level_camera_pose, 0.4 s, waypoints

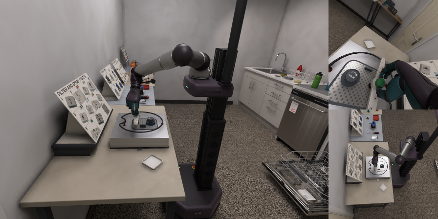R -145 433 953, 0 100 6, -8 6 -100, 35, tips 15 22 124, 24 71 126, 6 72 125, -10 40 66, -22 39 59. Base. Camera 589, 2 40 92, 100 -6 0
R464608488500600506492506400035t500500500i500500500m500500500r500500500l500500500 B500500500

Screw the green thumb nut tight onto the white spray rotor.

R464608488500600506492506400025t500501501i500491500m500493500r500500499l501500499
